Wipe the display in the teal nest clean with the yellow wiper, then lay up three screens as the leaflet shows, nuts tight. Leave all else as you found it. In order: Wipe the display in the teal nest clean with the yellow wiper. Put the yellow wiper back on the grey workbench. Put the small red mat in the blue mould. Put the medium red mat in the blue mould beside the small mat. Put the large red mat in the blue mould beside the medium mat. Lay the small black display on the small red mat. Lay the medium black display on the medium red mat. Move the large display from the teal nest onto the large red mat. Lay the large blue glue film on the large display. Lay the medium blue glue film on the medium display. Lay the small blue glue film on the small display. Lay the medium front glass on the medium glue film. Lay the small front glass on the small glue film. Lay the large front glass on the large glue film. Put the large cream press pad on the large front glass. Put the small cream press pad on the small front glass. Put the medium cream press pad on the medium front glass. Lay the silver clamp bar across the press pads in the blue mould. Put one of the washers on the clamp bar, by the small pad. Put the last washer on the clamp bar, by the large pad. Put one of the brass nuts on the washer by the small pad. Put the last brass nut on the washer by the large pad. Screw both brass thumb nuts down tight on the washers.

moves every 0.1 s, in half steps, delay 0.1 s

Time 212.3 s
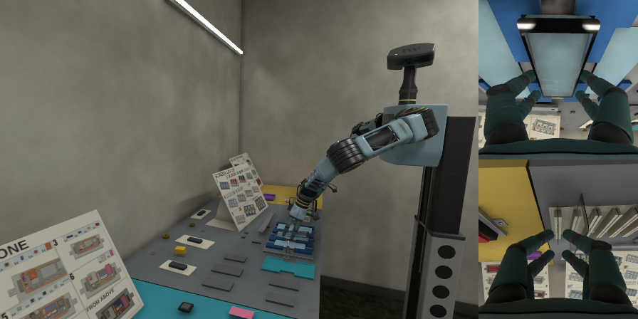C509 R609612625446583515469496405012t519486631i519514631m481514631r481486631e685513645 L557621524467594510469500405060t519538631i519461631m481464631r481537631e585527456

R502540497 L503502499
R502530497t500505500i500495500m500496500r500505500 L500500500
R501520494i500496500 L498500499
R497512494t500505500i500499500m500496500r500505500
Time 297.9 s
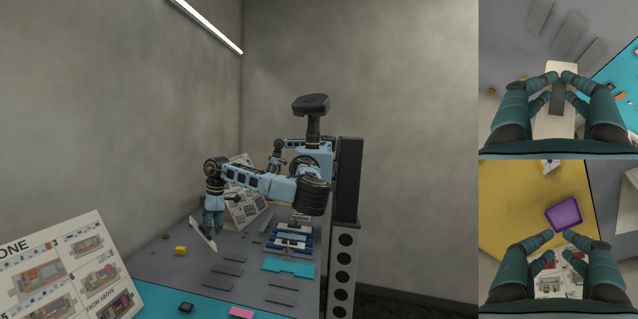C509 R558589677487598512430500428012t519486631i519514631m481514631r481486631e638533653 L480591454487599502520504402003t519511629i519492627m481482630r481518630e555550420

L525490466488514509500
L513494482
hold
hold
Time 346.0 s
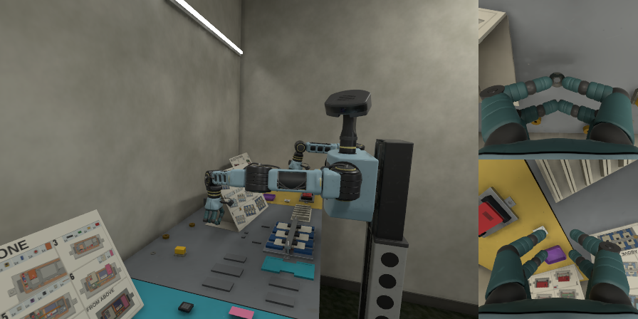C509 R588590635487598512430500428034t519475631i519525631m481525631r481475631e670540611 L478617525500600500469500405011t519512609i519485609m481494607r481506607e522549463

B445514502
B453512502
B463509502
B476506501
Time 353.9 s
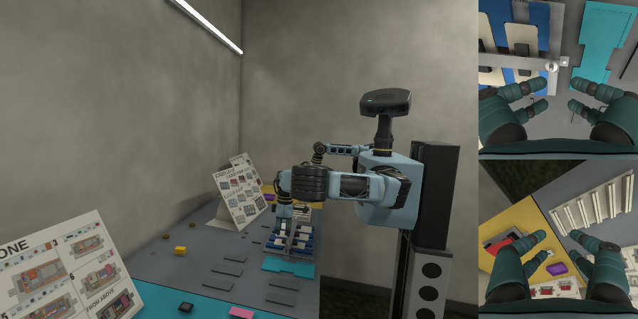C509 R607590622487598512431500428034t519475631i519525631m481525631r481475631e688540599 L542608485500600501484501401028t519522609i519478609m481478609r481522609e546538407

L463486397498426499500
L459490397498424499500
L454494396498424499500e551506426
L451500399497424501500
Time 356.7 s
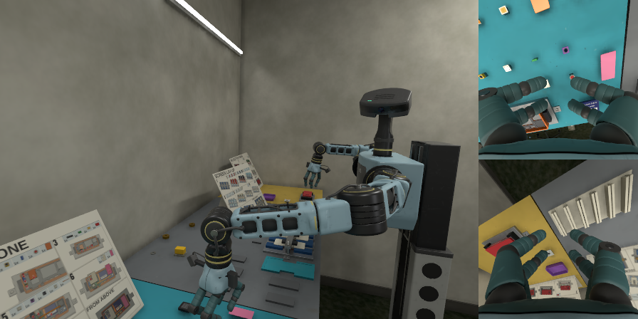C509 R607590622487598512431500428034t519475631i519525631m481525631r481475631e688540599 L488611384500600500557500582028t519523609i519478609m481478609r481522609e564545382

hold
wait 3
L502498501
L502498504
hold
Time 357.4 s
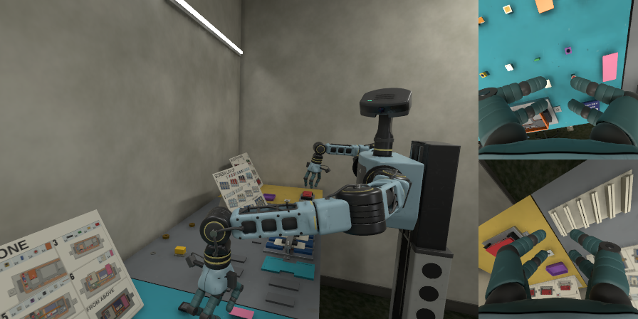C509 R607590622487598512431500428034t519475631i519525631m481525631r481475631e688540599 L487611383500600500556500583028t519523609i519478609m481478609r481522609e563545382

hold
hold
hold
B502501497
B508502486
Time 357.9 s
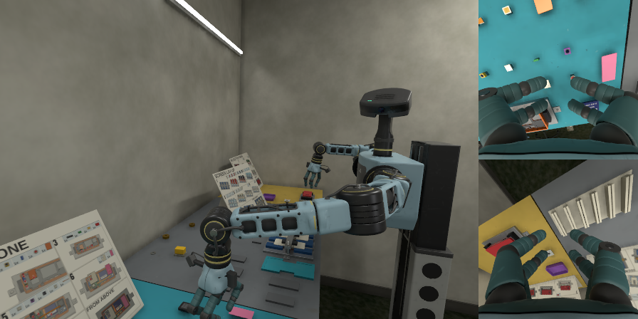C509 R607590622487598512431500428034t519475631i519525631m481525631r481475631e688540599 L487611384500600500556500583028t519523609i519478609m481478609r481522609e563545382

B517504471
L497502501 B525505457
B532507445
B538508436
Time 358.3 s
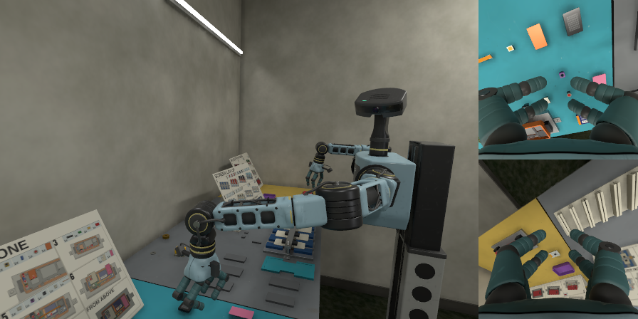C509 R612590625488598513424500435034t519475631i519525631m481525631r481475631e691540594 L471611400500600500564500577028t519523609i519478609m481478609r481522609e542545393

B542508429
B543508426
B543508427
B540508432
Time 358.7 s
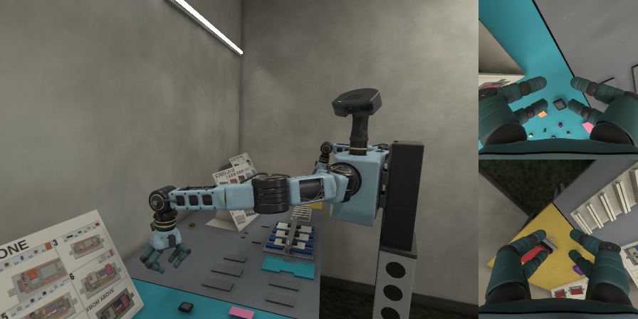C509 R626590633492598515411500455034t519475631i519525631m481525631r481475631e696540584 L435611447500600500580500559028t519523609i519478609m481478609r481522609e506545420

B536507439
B530506450
B522505463
B513503477
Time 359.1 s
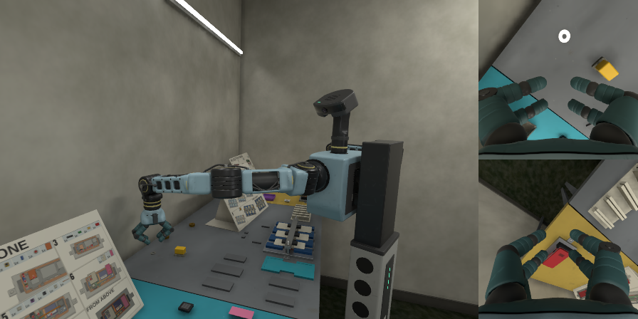C509 R635590636494598516405500468034t519475631i519525631m481525631r481475631e697540577 L420611479500600500588500547028t519523609i519478609m481478609r481522609e485545444

hold
hold
hold
hold
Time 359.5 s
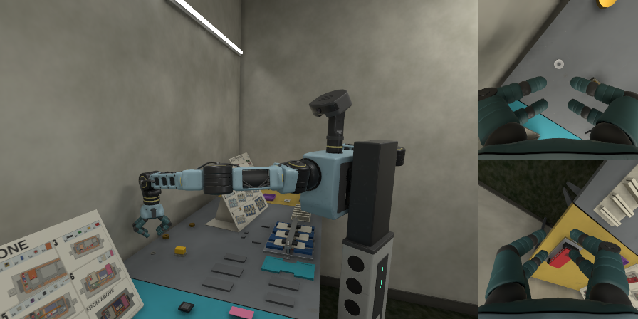C509 R637590636495598517405500470034t519475631i519525631m481525631r481475631e698540576 L418611485500600500589500545028t519523609i519478609m481478609r481522609e484545446

hold
L500512500
L505528496
L508556491
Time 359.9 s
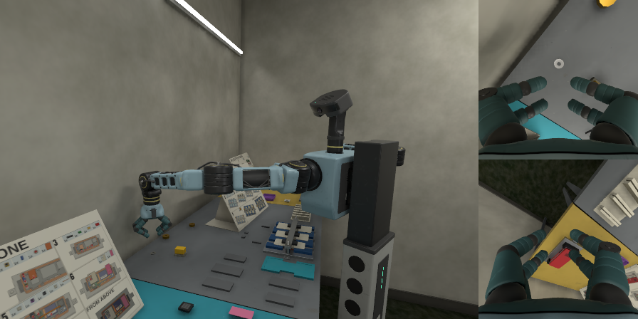C509 R637590636495599516405500470034t519475631i519525631m481525631r481475631e698540576 L418612485500600500589500545028t519523609i519478609m481478609r481522609e483546446

L509580489500502500500
L507592492
L506588494
L503570495
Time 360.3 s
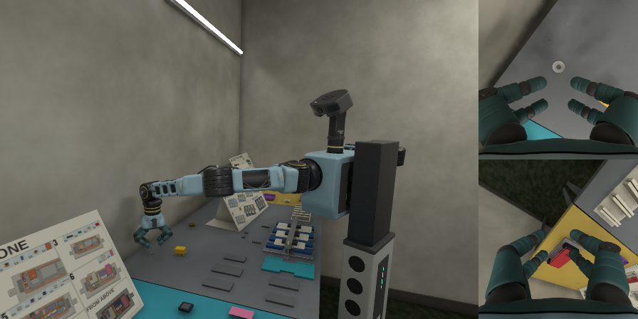C509 R637590636495598517405500470034t519475631i519525631m481525631r481475631e698540576 L419624484500600500590500544028t519523609i519478609m481478609r481522609e483550448

L502548497
L503526499
hold
hold
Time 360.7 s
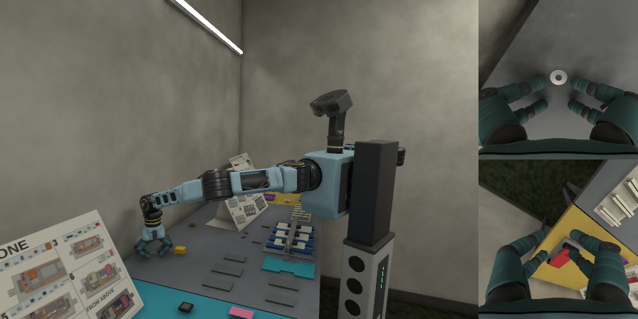C509 R637590636495598517405500470034t519475631i519525631m481525631r481475631e698540576 L419632484500600500590500544028t519522609i519478609m481478609r481522609e483551449

hold
Lt500500501r500501501
Li500500501
Lm500501501
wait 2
Lt500495500i500505500m500505500r500496500
L501502498
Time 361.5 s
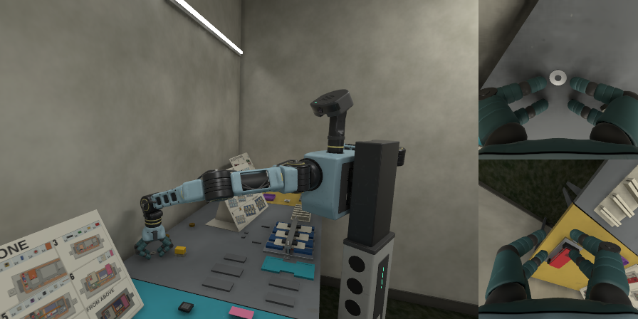C509 R637590636495598516405500470034t519475631i519525631m481525631r481475631e697540576 L419632484500600500590500544025t519521609i519479609m481479609r481521609e483552449

Lt500495500i500505500m500505500r500495500
Lt500495501i500505501m500504501r500496501
Lt500496501i500504501m500504501r500496501
L502500497t500495500i500505500m500504500r500496500
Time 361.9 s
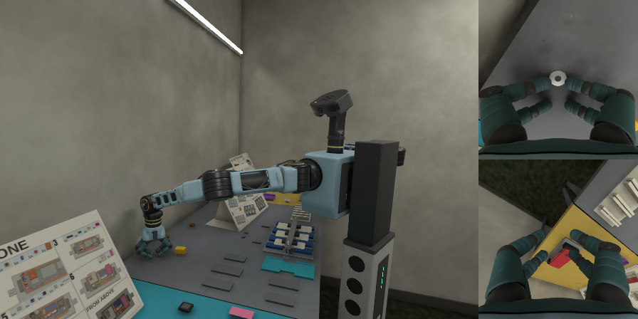C509 R637590636495598516405500470034t519475631i519525631m481525631r481475631e698540576 L419632484500600500590500544012t519514609i519485609m481485609r481516609e483551449

Lt500495500i500505500m500505500r500495500
Lt500500499i500501500m500505500r500495500
Lt500500499i500500499m500505500r500495500
Lm500505500r500495500
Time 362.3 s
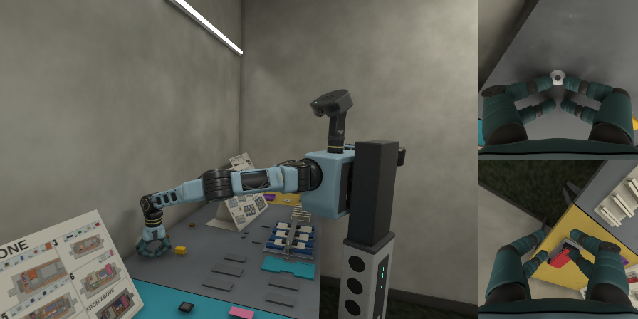C509 R637590636495598516405500470034t519475631i519525631m481525631r481475631e698540576 L419632484500600500590500544011t519513609i519486609m481491609r481509609e483551449

Lm500505500r500495500
Lm500501500r500499500
Lt500498499i500503499m500501498r500499498
Lt500497498i500506497m500503497r500497497
Lt500496497i500507496m500505496r500495496
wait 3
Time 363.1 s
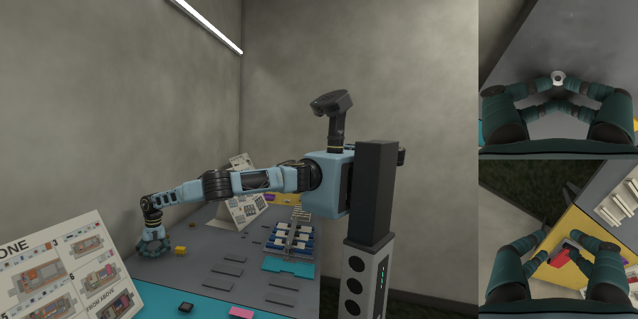C509 R637590636495598516405500470034t519475631i519525631m481525631r481475631e698540576 L419632484500600500590500544011t519513609i519486609m481494608r481506608e483551449

L501492498
L501480498
L500458500
L502438504
L511426509
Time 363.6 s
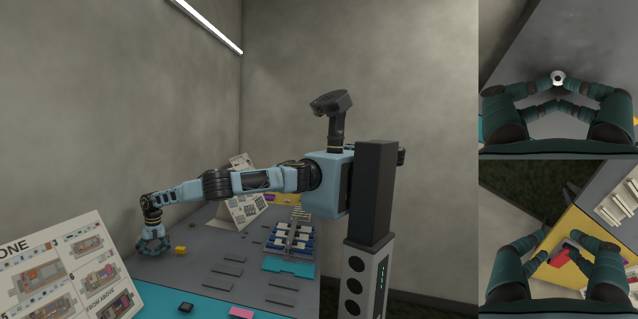C509 R637590636495598517405500470034t519475631i519525631m481525631r481475631e698540576 L419628483500600500590500544011t519513608i519486609m481494608r481506608e483550447

L526426515500504500500
L555444528498508499500
L586464539498512499500
L610480549499516497500
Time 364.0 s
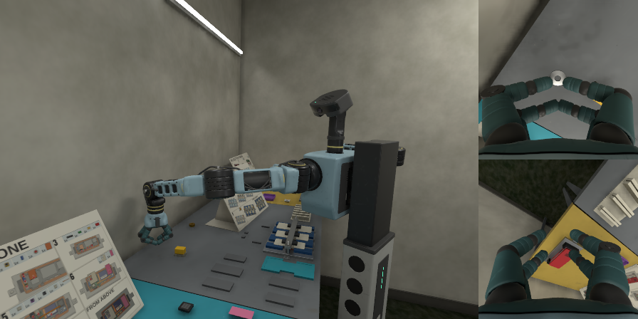C509 R637590636495598517405500470034t519475631i519525631m481525631r481475631e698540576 L424618487499600500591501542011t519513608i519486609m481494608r481506608e485547441

L624486557501518498500
L630490558501520498500
L634492560501520498500
L635492559499520497500
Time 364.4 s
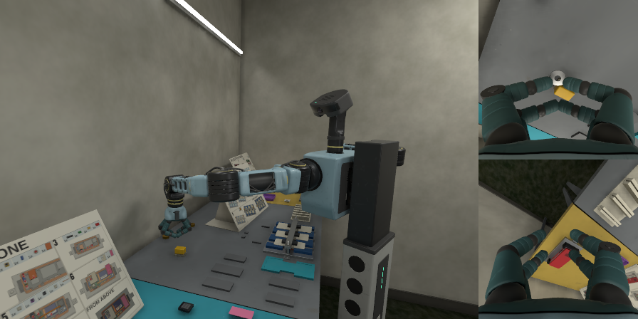C509 R637590636495598516405500470034t519475631i519525631m481525631r481475631e698540576 L445615497499600500595501531011t519513608i519486609m481494608r481506608e489548435

L635492559500520496500
L635492559500518496500
L635492559502518497500
Re501500498 L635492559501520498500e486490524
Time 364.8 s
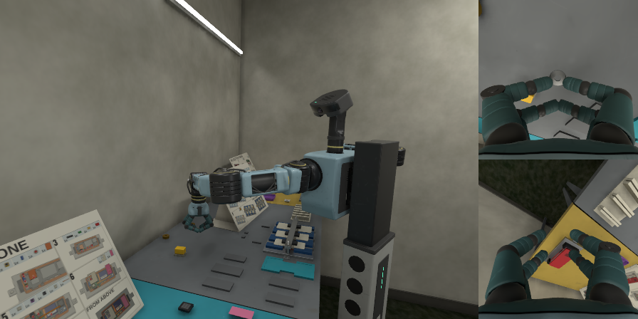C509 R637590636495598516405500470034t519475631i519525631m481525631r481475631e698540576 L466614507499600500598501521011t519513608i519486609m481494608r481506608e489548434

L635492559501520498500
L635492559499520497500
L633492558499520497500
L633494558500520496500
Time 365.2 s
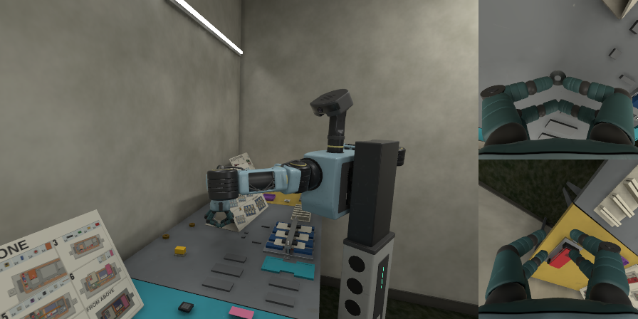C509 R637590636495598516405500470034t519475631i519525631m481525631r481475631e698540577 L487613517499600499599501511011t519513608i519486609m481494608r481506608e486546441

L633492558502520497500e473484586
Re501500498 L635492559502520497500
L634492556501520498500
L634492556499520497500
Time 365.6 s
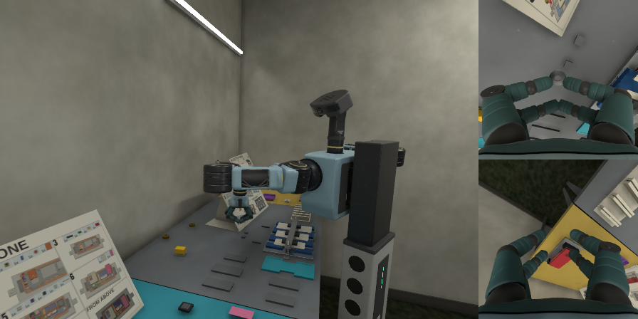C509 R637590636495598517405500470034t519475631i519525631m481525631r481475631e698540576 L506611525499600500600501501011t519513608i519486609m481494608r481506608e481543457

L634492556499520497500
L635492559499518497500
L635492559501518498500
L635492559501520498500
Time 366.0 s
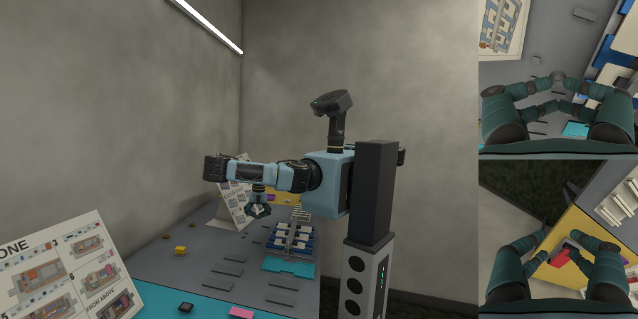C509 R637590636495598517405500470034t519475631i519525631m481525631r481475631e698540576 L527610535499600499600501490011t519513608i519486609m481494608r481506608e481541480

L636492557502520497500
L636492557502520497500
L634492556502520497500
L631492554501520498500e581502627
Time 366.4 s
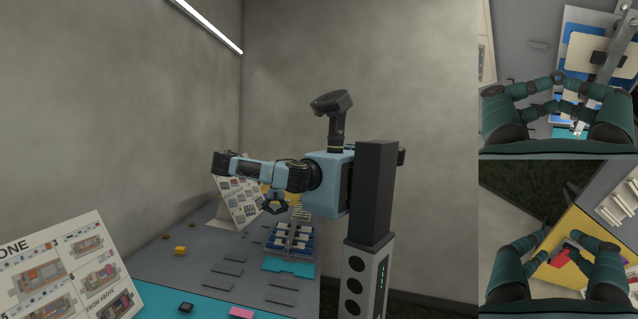C509 R637590636495598516405500470034t519475631i519525631m481525631r481475631e698540576 L550609546499600499598501478011t519513608i519486609m481494608r481506608e489541503

L625496553501518498500e585502613
L605510543501514498500e577510590
L581526532502512497500e560518563
L552534519e540518538
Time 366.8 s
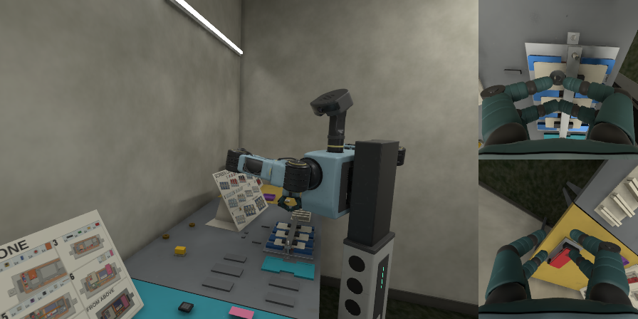C509 R637590636495598516405500470034t519475631i519525631m481525631r481475631e698539576 L566609553499600499596501471011t519513608i519486609m481494608r481506608e501542519

Re499504502 L528534507
L511524502
Lt500496499i500508495
hold
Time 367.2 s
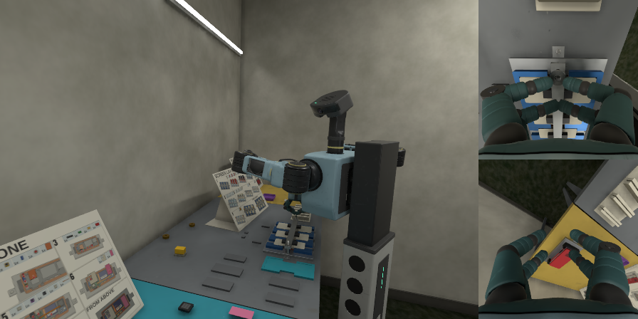C509 R637590636495598516405500470034t519475631i519525631m481525631r481475631e698540576 L571614555500600500595500468011t519513608i519486609m481494608r481506608e504543522

hold
hold
hold
hold
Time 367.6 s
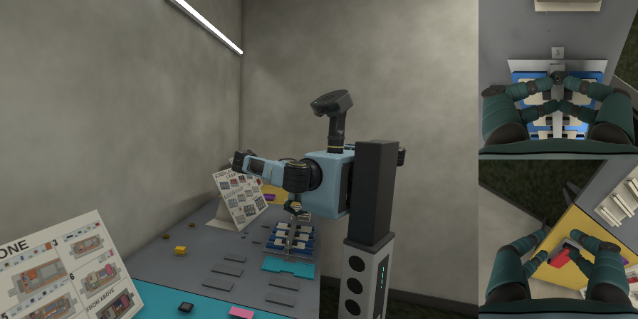C509 R637590636495598516405500470034t519475631i519525631m481525631r481475631e698540576 L571614555500600500595500468011t519514610i519486609m481494608r481506608e504544522

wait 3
Lt500495496
L500500496
L499500495
hold
hold
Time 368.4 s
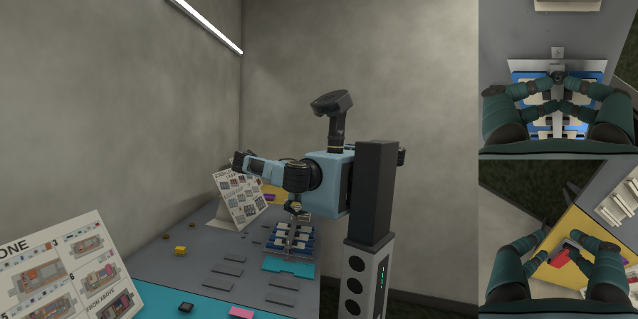C509 R637590636495598516405500470034t519475631i519525631m481525631r481475631e698540576 L571614555500600500595500468011t519514610i519486609m481494608r481506608e504544522

hold
L497502494
L494504490
L494504490
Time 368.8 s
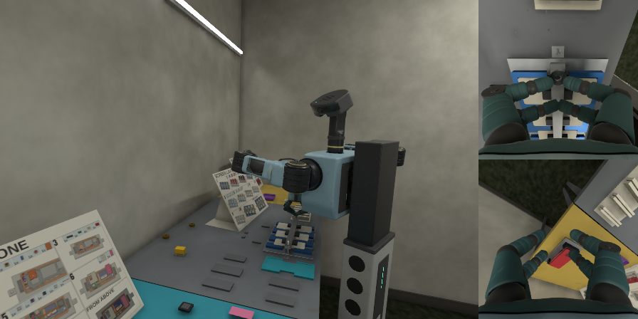C509 R637590636495598516405500470034t519475631i519525631m481525631r481475631e698540576 L571615554500600500595500468011t519514610i519486609m481494608r481506608e503544521

Li500506496
L499500495
hold
hold
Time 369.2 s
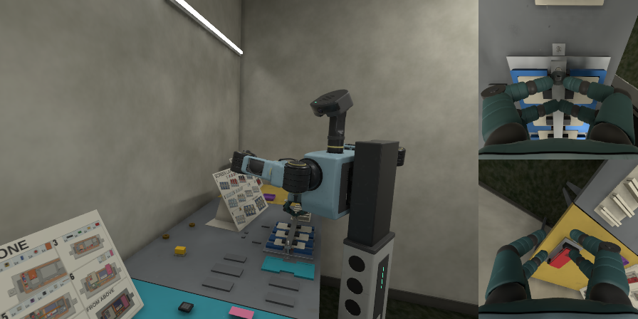C509 R637590636495598516405500470034t519475631i519525631m481525631r481475631e698540576 L570615554500600500595500468011t519513609i519486609m481494608r481506608e503544521

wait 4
L501502498
L501506498
L501510498
L501510498
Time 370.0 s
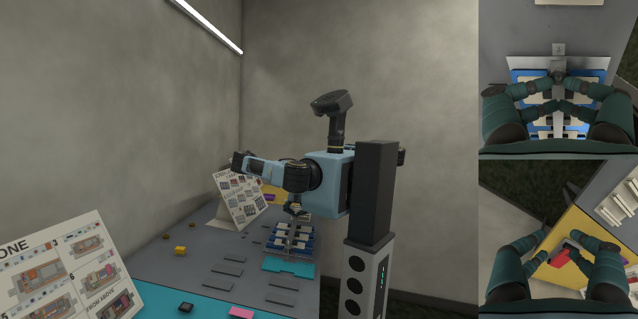C509 R637590636495598516405500470034t519475631i519525631m481525631r481475631e698540576 L570616554500600500595500468011t519513609i519486609m481494608r481506608e503544521

L501512498
L501514498
L499518497
L499518497
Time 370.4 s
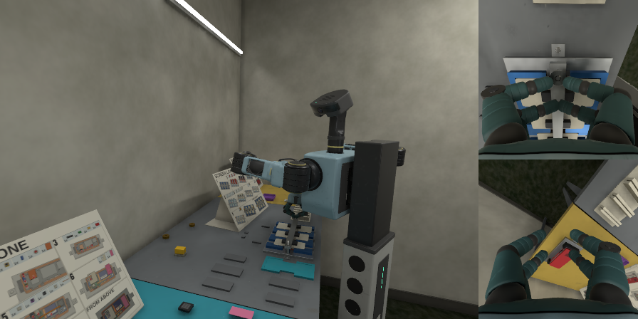C509 R637590636495598516405500470034t519475631i519525631m481525631r481475631e698540576 L570618554500600500595500468011t519513609i519486609m481494608r481506608e503545521

L499518497
L499514497
hold
hold
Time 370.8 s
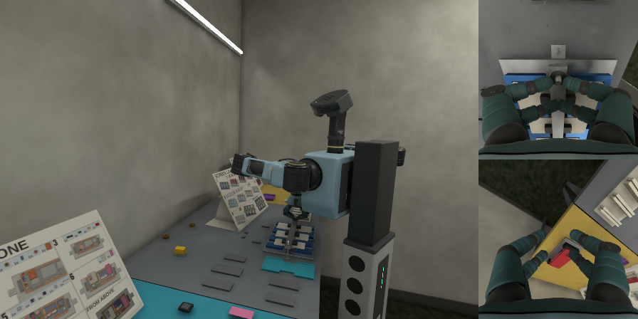C509 R637590636495598516405500470034t519475631i519525631m481525631r481475631e698540576 L570621554500600500595500468011t519513609i519486609m481494608r481506608e503547522

hold
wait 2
Lt500498498i500503498m500502498r500498498
Lt500500501i500500499m500499500r500499500
Lt500502500i500498500m500498500r500502500
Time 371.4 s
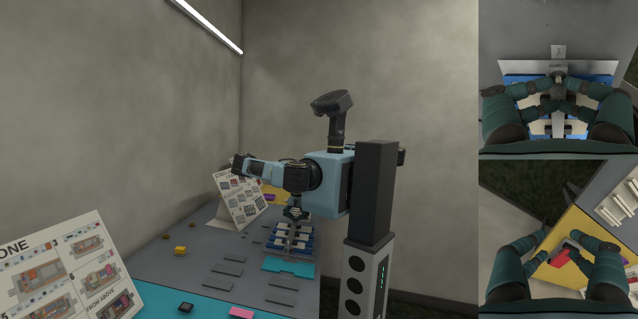C509 R637590636495598516405500470034t519475631i519525631m481525631r481475631e698540576 L570621554500600500595500468011t519513609i519486609m481494608r481506608e503547521

Lt500505500i500495500m500496500r500504500
Lm500490500r500510500
Li500498501m500491501r500509501
Lm500493501r500507501
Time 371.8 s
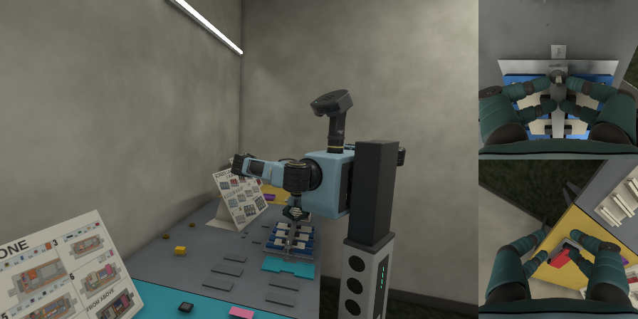C509 R637590636495598516405500470034t519475631i519525631m481525631r481475631e698540576 L570621554500600500595500468020t519518609i519482609m481487608r481513608e503547521

hold
L501492498
L501480498
L501462498
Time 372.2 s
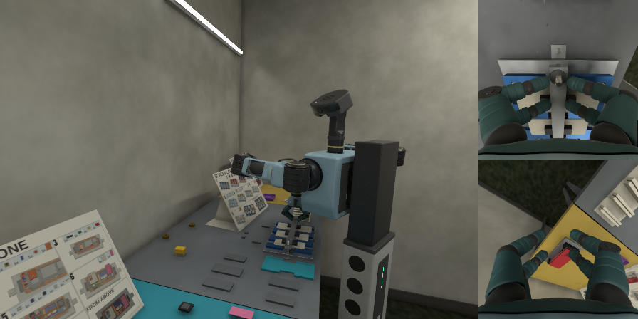C509 R637590636495598516405500470034t519475631i519525631m481525631r481475631e698540576 L570620554500600500595500468020t519518609i519482610m481483609r481517609e503546521

L499442497
L499436497
L499444497
L499462497
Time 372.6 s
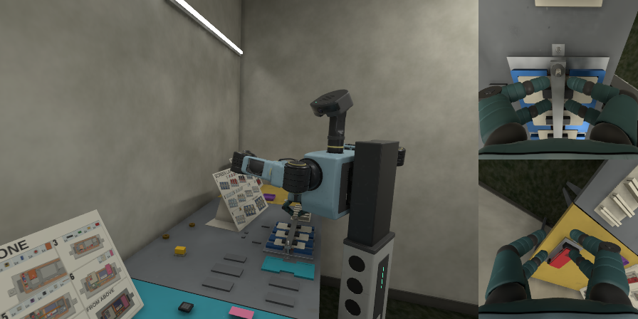C509 R637590636495598516405500470034t519475631i519525631m481525631r481475631e698540576 L570612554500600500595500468020t519518609i519482610m481483609r481517609e502542520

hold
hold
hold
hold
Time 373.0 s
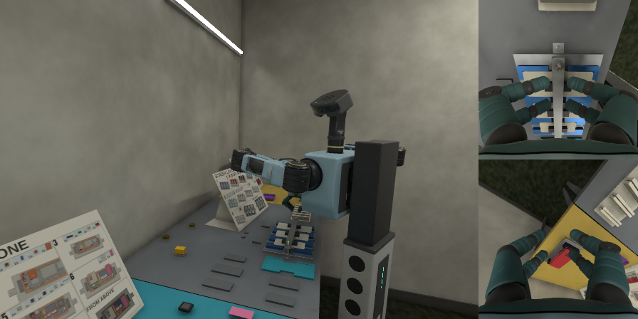C509 R637590636495598516405500470034t519475631i519525631m481525631r481475631e698540576 L570608554500600500595500468020t519518609i519482610m481483609r481518609e502541520

Lm500499501r500501501
Lt500505507i500495507m500494508r500506508
Lt500519518i500480518m500480519r500520519
Lt500535521i500463521m500463521r500537521
Lt500539513i500463514m500463514r500537514
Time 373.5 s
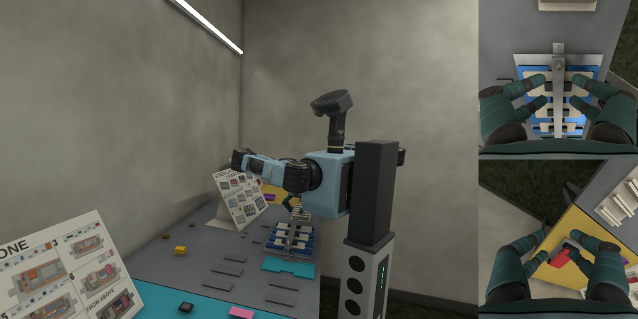C509 R637590636495598516405500470034t519475631i519525631m481525631r481475631e698540576 L570608554500600500595500468073t519546630i519456630m481457630r481544630e502541520

Lt500525504i500470504m500470504r500530504
Lt500513499i500484500r500516500
hold
hold
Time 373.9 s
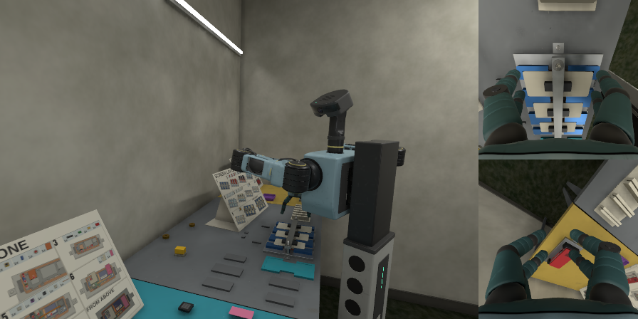C509 R637590636495598516405500470034t519475631i519525631m481525631r481475631e698540576 L570608554500600500595500468112t519565631i519435631m481435631r481565631e502541520

L498488496502496501500t500495500i500506500m500507500r500494500
L490478494503494502500t500487500i500512500m500513500r500488500
L466476487507488504500t500488500i500511500m500512500r500489500
L438482480509484505500t500489500i500511500m500512500r500489500
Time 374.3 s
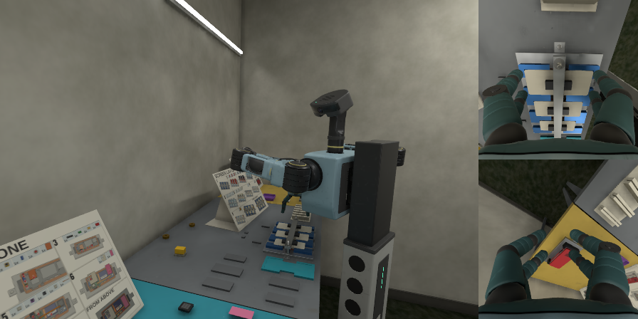C509 R637590636495598516405500470034t519475631i519525631m481525631r481475631e698540576 L567606553499600502596502472091t519553631i519445631m481446631r481555632e501540519

L407490473509478508500t500488500i500511500m500512500r500489500
L385496467510474511500t500488500i500511500m500512500r500489500
L372498464512472512500t500489500i500511500m500512500r500490500
L366500463513472513500t500488500i500511500m500512500r500490500
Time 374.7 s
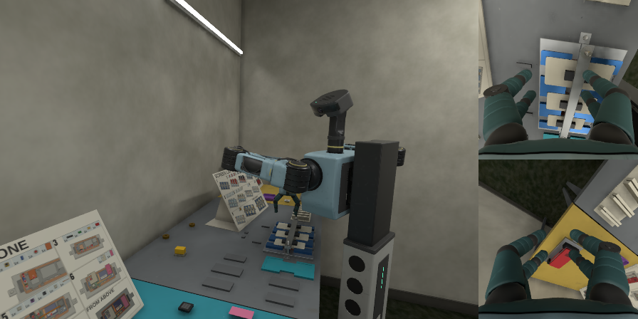C509 R637590636494598516405500470034t519475631i519525631m481525631r481475631e698540576 L552605549494600507598507484067t519540631i519457632m481458631r481544632e491538506

L365500462512472514500t500488500i500511500m500512500r500489500e445488381
L364500459512472514500t500488500i500511500m500512500r500489500
L365500462512472514500t500495500i500512500m500511500r500489500
L365500462512470514500t500495500i500511500m500505500r500489500
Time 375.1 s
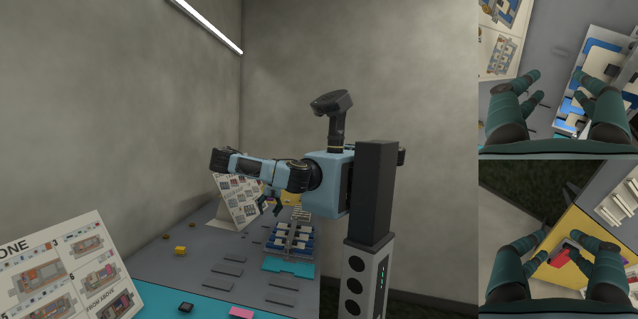C509 R637590636494598516405500470034t519475631i519525631m481525631r481475631e698540576 L527605543485598514599515502039t519527631i519471632m481473631r481530632e482537485

L365500462511470513500t500496500i500506500m500505500r500494500
L363500461512470514500t500499499i500502499m500502499r500498499
L363500461512472514500t500495499i500507498m500508498r500493498e501512380
L363502461512472514500t500499500i500502500m500501500r500497500
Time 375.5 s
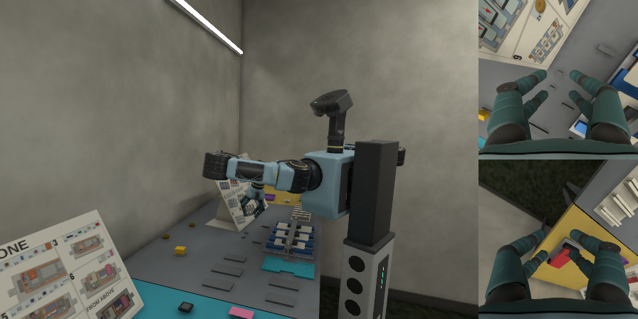C509 R637590636494598516405500470034t519475631i519525631m481525631r481475631e698540576 L505605537476596518596520519028t519522631i519478631m481479630r481523631e480540465

L365502462513472513500
L363502461513470513500
L363500461512470514500i500499500
L363500461512470514500
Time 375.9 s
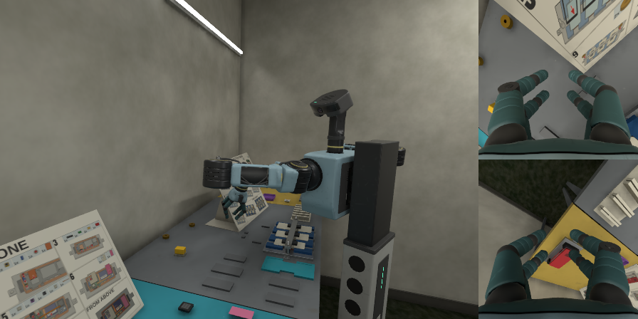C509 R637590636495598516405500470034t519475631i519525631m481525631r481475631e698540576 L483605532467592520590524536029t519523631i519477631m481477631r481523631e483543449

L363500461512470514500
L364502464512472514500
L362502463512472514500
L362500463512472514500
